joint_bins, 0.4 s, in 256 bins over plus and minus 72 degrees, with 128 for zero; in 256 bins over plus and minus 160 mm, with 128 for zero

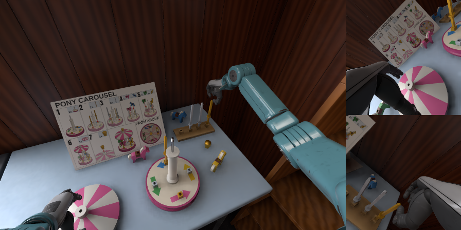R joints 51 38 -18 67 39 -66 3, 640 -434 190, 7 0 -100, 100 -6 7, 14, tips 17 26 106, 17 67 108, 6 44 74. L joints -1 9 -19 137 -7 -92 19, 374 168 122, 0 0 -100, -100 0 0, 96, tips 15 12 123, 21 -106 124, 4 -106 125. Torso joints 334. Base. Head -22 41. Camera 137 -31 637, 70 -28 -66, -37 -93 0

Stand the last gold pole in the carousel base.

125 127 128 124 128 134 126 38 128 128 128 128 128 128 128 128 128 128 128 128 128 128 128 128 255 128 128 128 128 128 128 128 128 128 128 128 128 128 128 128
